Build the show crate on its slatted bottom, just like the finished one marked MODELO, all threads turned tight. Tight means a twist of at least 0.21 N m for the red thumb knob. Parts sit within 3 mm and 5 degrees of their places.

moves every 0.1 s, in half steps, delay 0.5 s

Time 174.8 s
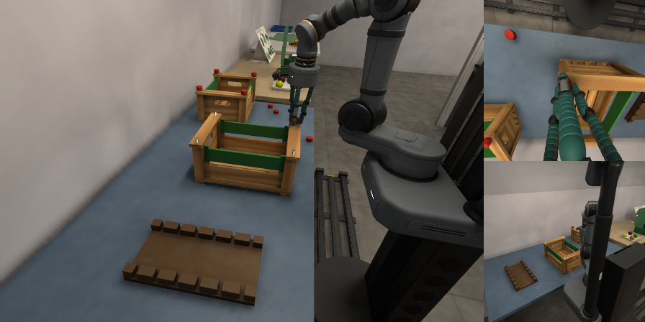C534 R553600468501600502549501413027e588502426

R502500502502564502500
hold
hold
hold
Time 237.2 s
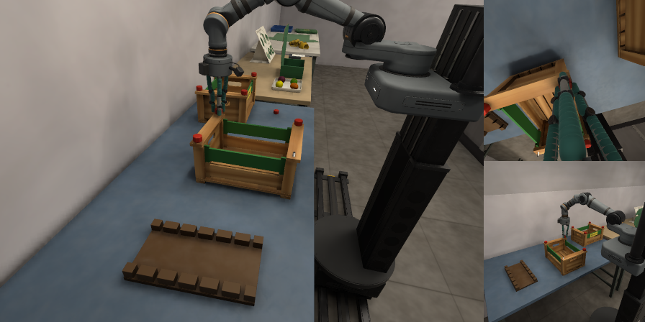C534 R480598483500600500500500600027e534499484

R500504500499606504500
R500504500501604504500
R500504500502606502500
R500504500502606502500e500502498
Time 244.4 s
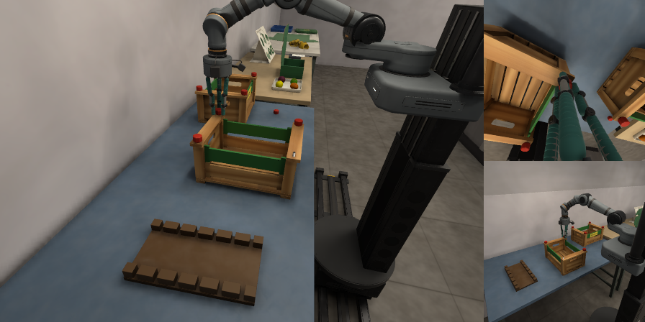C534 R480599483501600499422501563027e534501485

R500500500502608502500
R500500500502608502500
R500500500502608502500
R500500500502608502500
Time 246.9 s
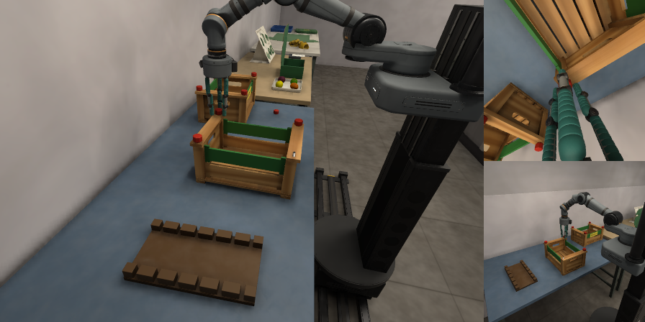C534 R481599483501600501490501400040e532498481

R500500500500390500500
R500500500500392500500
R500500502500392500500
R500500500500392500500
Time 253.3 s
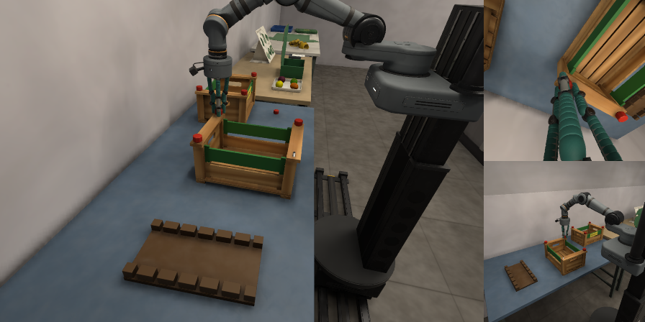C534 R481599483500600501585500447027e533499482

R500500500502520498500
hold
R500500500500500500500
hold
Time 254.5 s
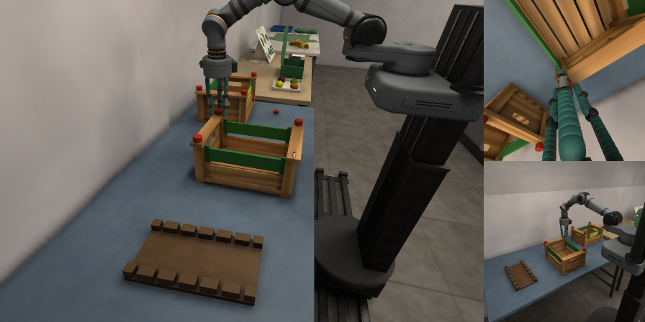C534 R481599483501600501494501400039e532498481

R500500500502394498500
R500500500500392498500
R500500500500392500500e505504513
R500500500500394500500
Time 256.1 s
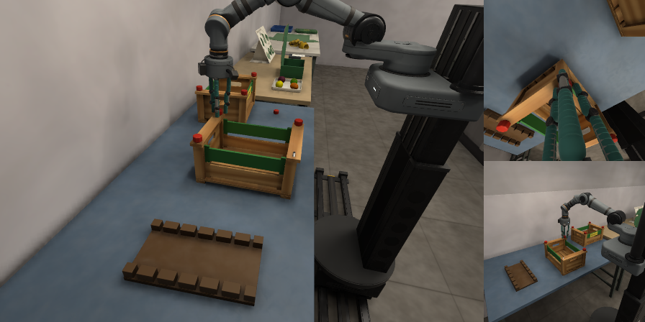C534 R481599483499600500504500600039e534499485

R500500500500438500500
hold
R500500500500498500500
R500500500500500500486
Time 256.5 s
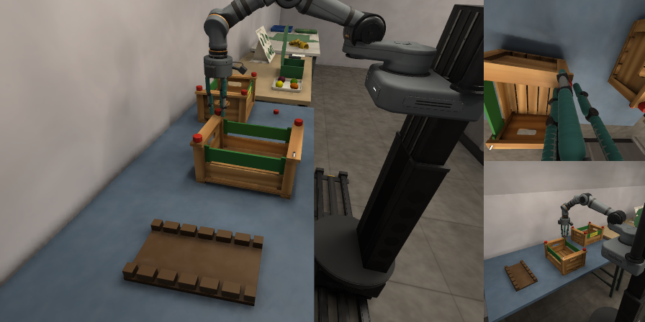C534 R480599483500600499422501563039e534501486

hold
hold
hold
hold
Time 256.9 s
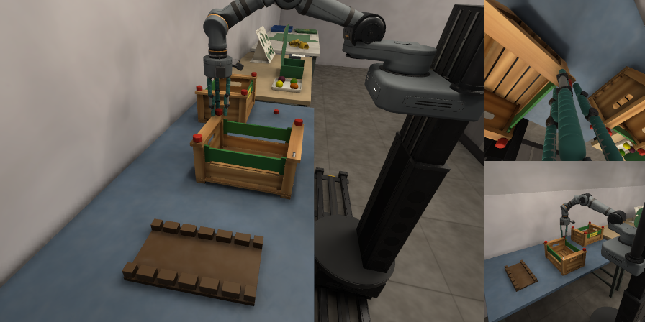C534 R481599483500600499405501530039e534501486

hold
hold
hold
R500500500500544500500
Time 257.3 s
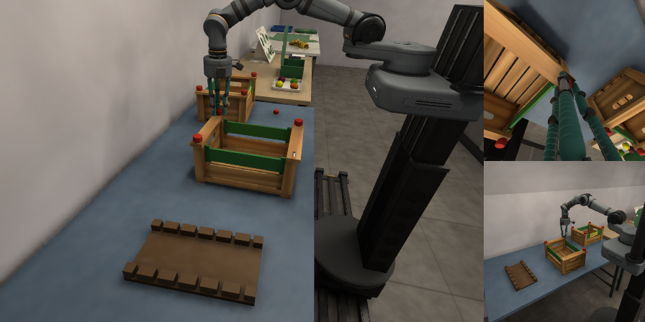C534 R481599483500600499405501530029e534501486

R500500500500586500500
R500500500500600500500e503502503
R500500500500600500500
R500500500500602500500
R500500500500602502500
R500500500500602502500
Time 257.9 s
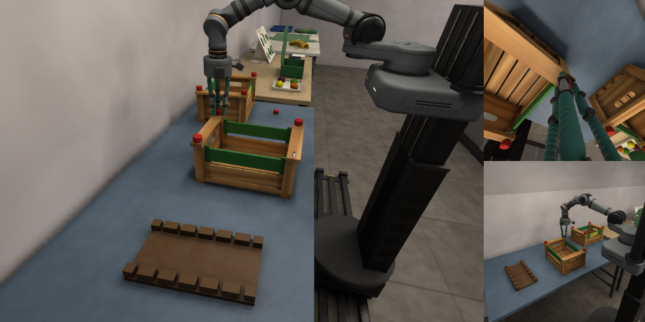C534 R481599483500600499409501542029e534501485

R500500500500602502500
R500500500500600502500
R500500500500600502500
R500500500500602502500
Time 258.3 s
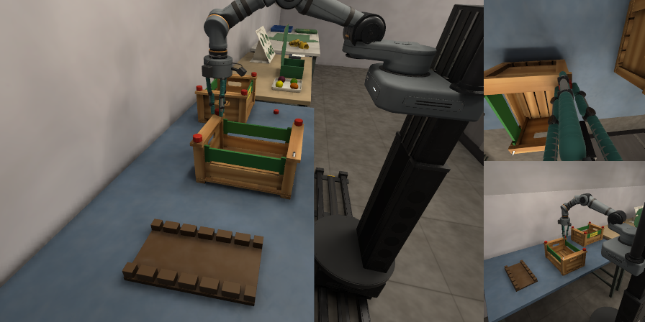C534 R481599483500600500464500593029e534501485

R500500500500602502500
R500500500500602502500
R500500500500602502500
R500500500500602502500
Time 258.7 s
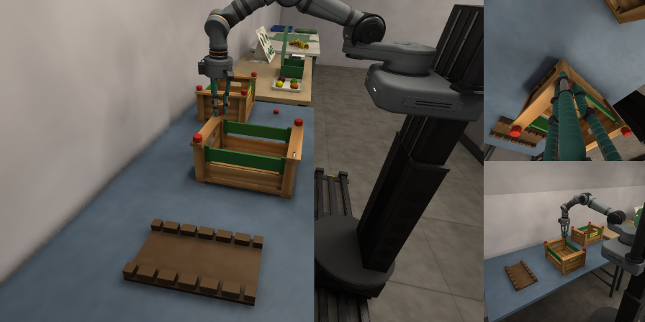C534 R481599483499600501549500587029e534499484

R500500500500604502500
R500500500498602500500
R500500500498596500500
R500500500500562500500
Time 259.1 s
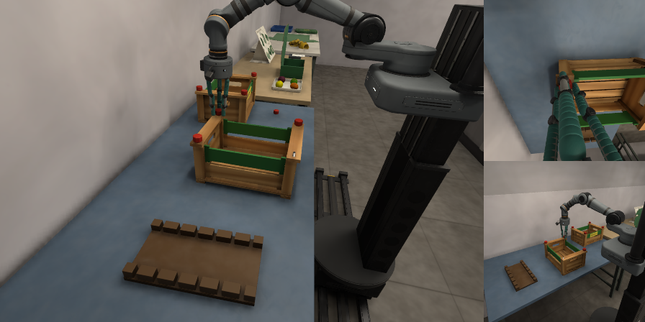C534 R481599483499600502593500538029e533499483

R500500500500526502500
hold
hold
R498500500502500500511
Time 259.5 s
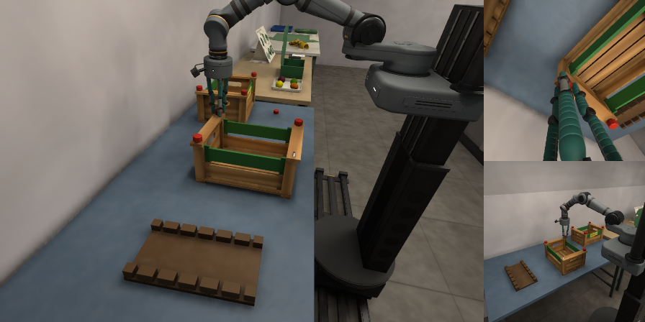C534 R481599483501600502589500455029e532499482

hold
hold
hold
R500496500500500500509
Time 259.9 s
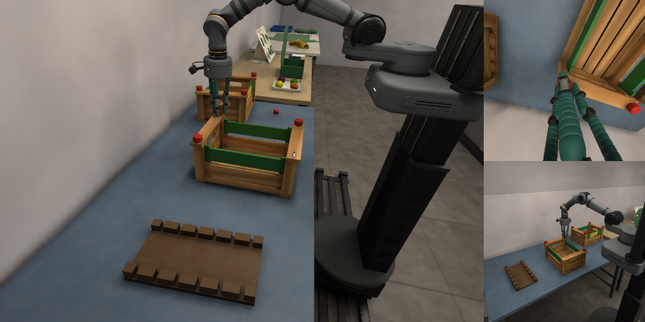C534 R481599483500600501579501439029e533498482

R502470500
R505444505500498500500
R522440531500486500500
R542454560500476498500
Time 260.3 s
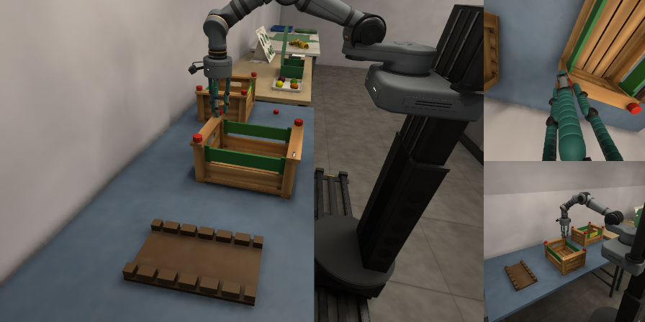C534 R480599483500600502579501439041e532498481

R556474582498470498500
R563488589498466498500
R565496590500464500500e547468567
R563498587500464500500
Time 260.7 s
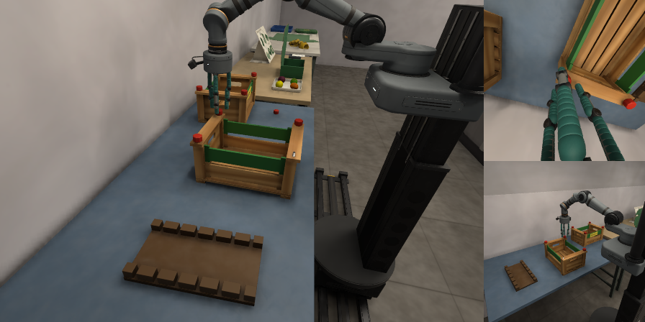C534 R481593483500600502579501439050e534494482

R565498588500466498500
R563500587500466498500
R563502589500464498500
R565502590500464498500
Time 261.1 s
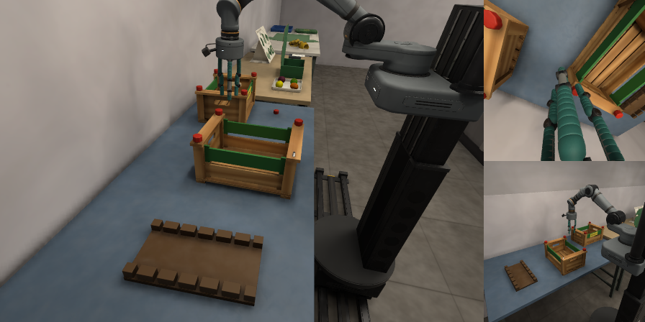C534 R492586500500600502591501458050e543484493

R565500590500466498500
R563500587500466498500
R563502587500464498500
R565502590500464498500
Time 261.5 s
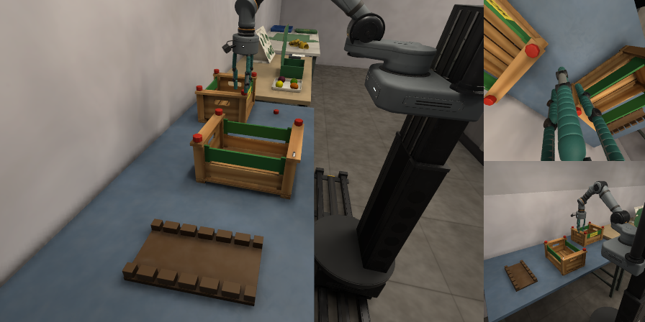C534 R508586521499600502599502488050e556477510

R565502590500466500500
R563506587500466500500
R563516587500464498500
R562526585500464498500
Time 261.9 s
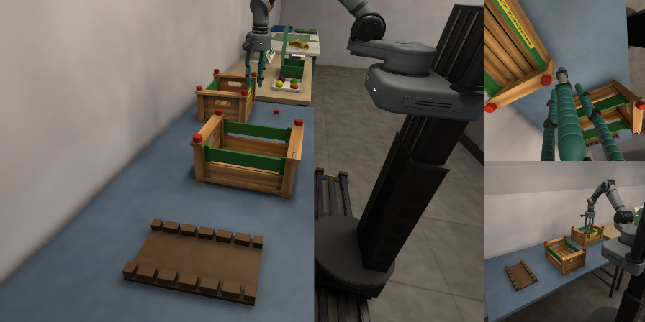C534 R522586541499600501599501515050e565476522

R557544580502464500500
R550560570502466500500
R541578558500466500500
R530592543500464500500
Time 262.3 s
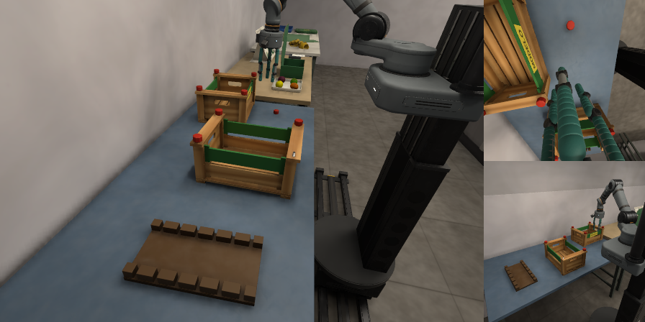C534 R536587560499600501591501541050e574477535

R519600527502464500500
R509600514502466500500
R503586507502474500500
R500566502502484500500
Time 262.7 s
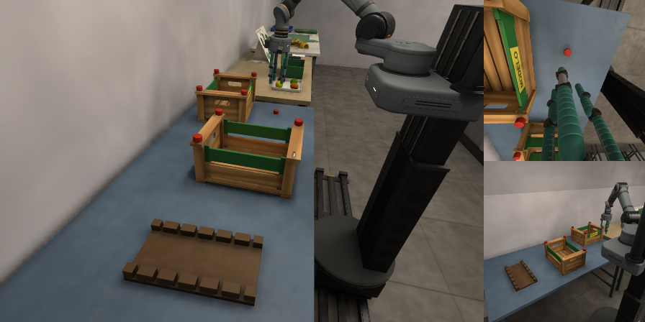C534 R548598577499600500577501564050e579486549

R498536498
R498510498502498502500
hold
hold
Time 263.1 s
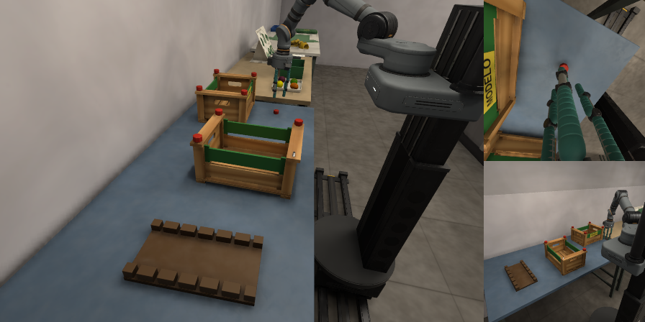C534 R551618582499600499560501580050e577498556

R502520498500502498500
R505540497
R505546497500502498500
R504542499
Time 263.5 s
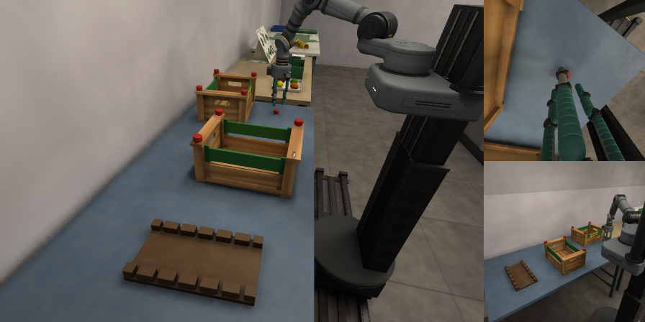C534 R551627583499600500553501585050e575505558

R502536500
R500530500
R498518500
hold
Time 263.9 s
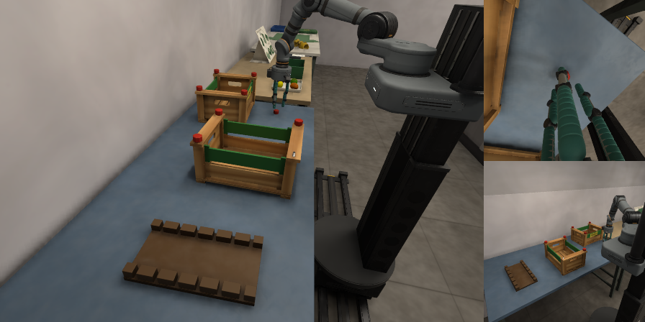C534 R552631582500600500554500584050e574508558

hold
R502498500502500500460
R502500500500500500460
R500500500500500500460
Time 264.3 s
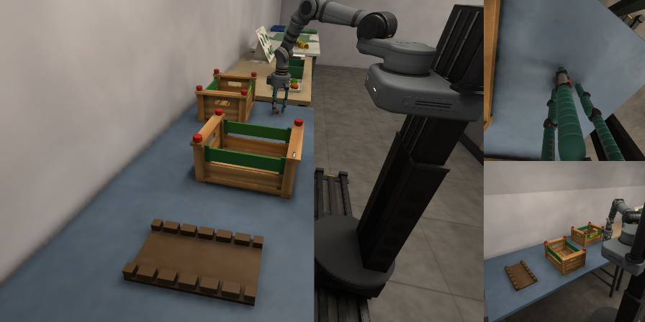C534 R553639582500600500555500584050e573515559

R500500500500500500460
R500500500500500500462
hold
R500500500
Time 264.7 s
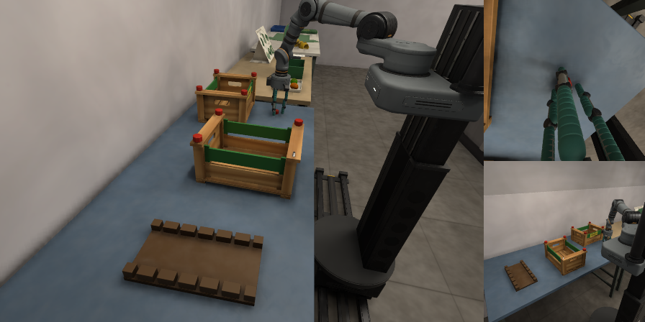C534 R552640582500600501555500584049e573516559

hold
hold
hold
hold
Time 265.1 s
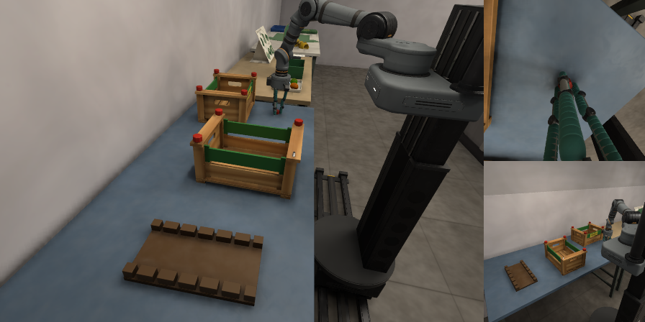C534 R553640582500600500555500584028e573516559

hold
R500468498500494500500
R499432494500486500500
R498410481500476500500e517422477
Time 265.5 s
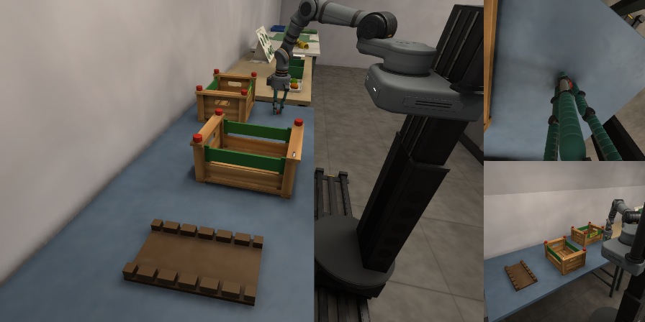C534 R553640582500600500555500584028e573516559

R499404465498468500500
R497410446498464498500
R495420429498464498500
R492434412498464498500
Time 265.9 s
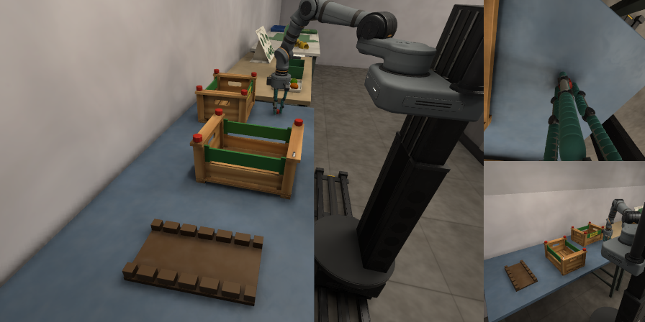C534 R552635582499600501552500585027e574509558

R494446405498464500500
R493458398498464500500
R494466396497464497500
R492470394497464497500
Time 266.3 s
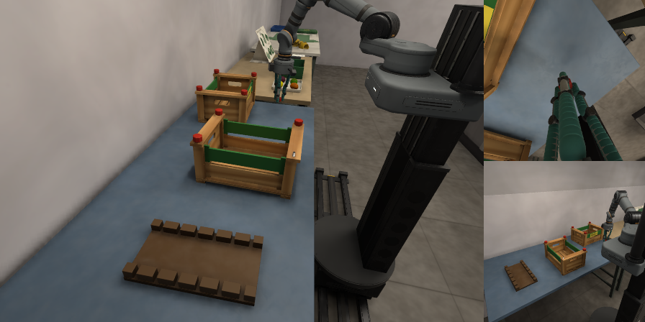C534 R552617575499600501533499594027e577495552

R492474392498464500500
R492474392498464500500
R492474392498464498500
R492476392498464498500
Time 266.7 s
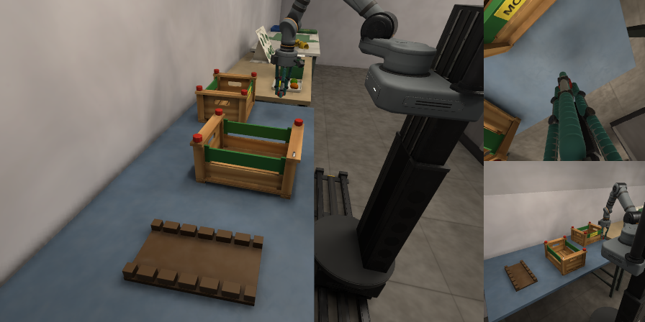C534 R551604552498600501503499600027e576478534

R492476392498464500500
R494474392498464500500
R494474392498464500500
R494476392498464500500
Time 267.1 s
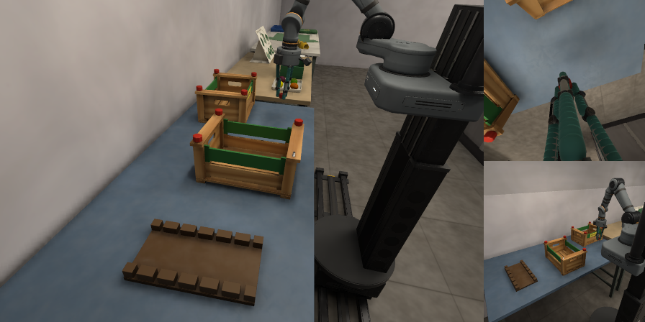C534 R550599532499600501479499598027e576472522

R494476392498464498500
R492474394498464498500
R492474394498464500500
R494474392498464500500
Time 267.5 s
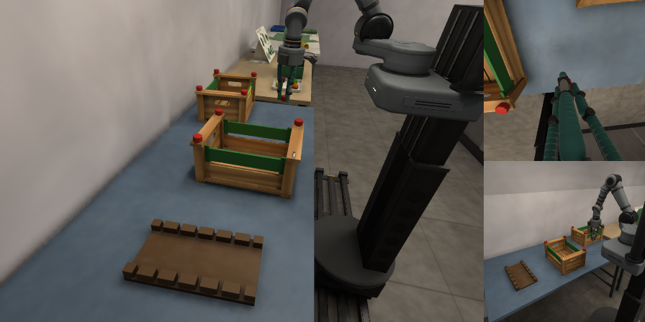C534 R548593509499600501453499588027e576467506

R494474392498464500500
R494476394498464500500
R494476394498464500500e500502451
R492474394498464500500e498506453
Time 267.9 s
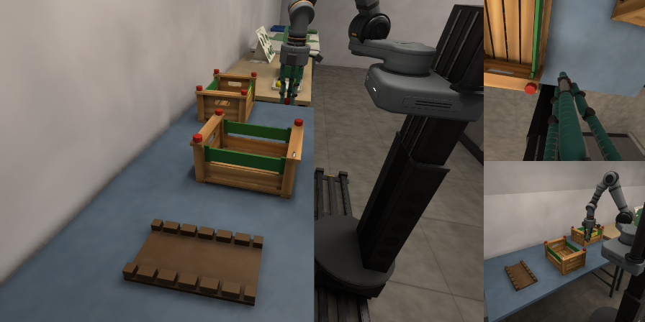C534 R547587482499600500428499570027e577462488

R494474394498464500500
R494478394498466500500
R494480394498466500500
R494486394498464500500
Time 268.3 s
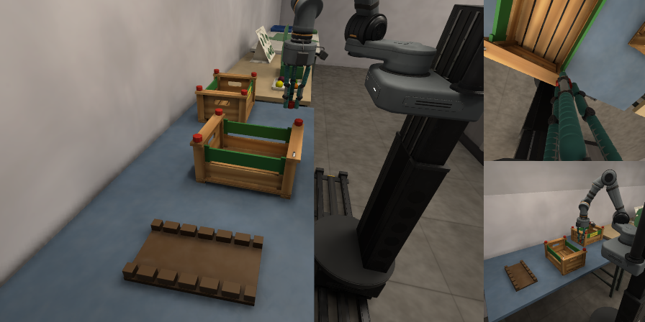C534 R546582462499600500413500550027e578461479

R494494396498464500500
R493510407498468500500
R494526425500474502500
R497532456498482502500
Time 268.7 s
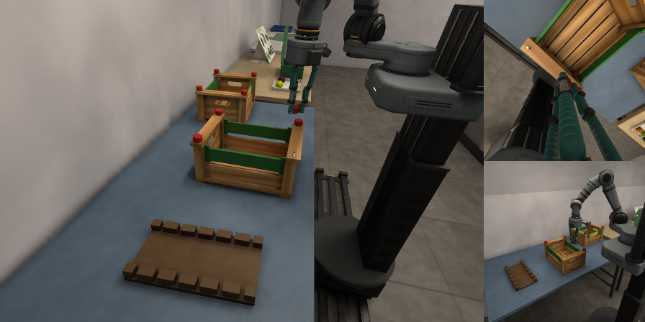C534 R544576436500600499402500522027e576463464

R499530484498488502500
R500526498
R500522502
R500514502
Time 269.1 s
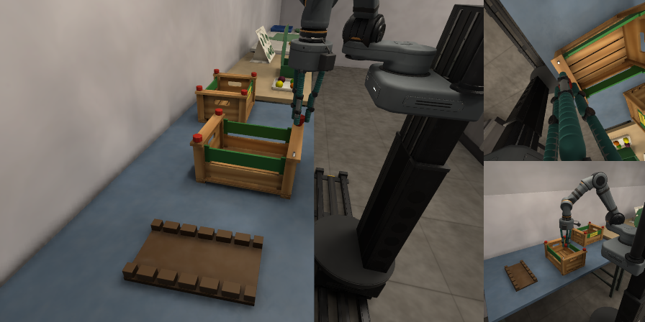C534 R543576414501600499400501496027e572468449

hold
hold
hold
R500512508502500500500
